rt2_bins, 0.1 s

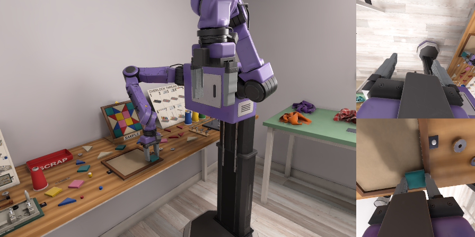R 358 -158 32, 0 0 -100, -99 -13 0, 48. L 450 363 450, 0 0 -100, 0 -100 0, 94. Base. Camera 822 731 577, -55 -77 -33, -80 60 -5

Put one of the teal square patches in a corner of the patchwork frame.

0 128 128 127 128 128 128 145 128 128 128 128 128 128 0 128 128 128
